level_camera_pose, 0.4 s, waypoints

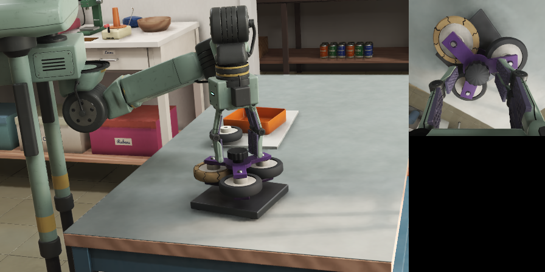R 32 435 1261, 0 100 0, 94 0 33, 63. Base. Camera 543, -2 30 95, 100 7 0
R508609565500600500594500533063 B500500500

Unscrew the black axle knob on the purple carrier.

R508609565500600500594500533026
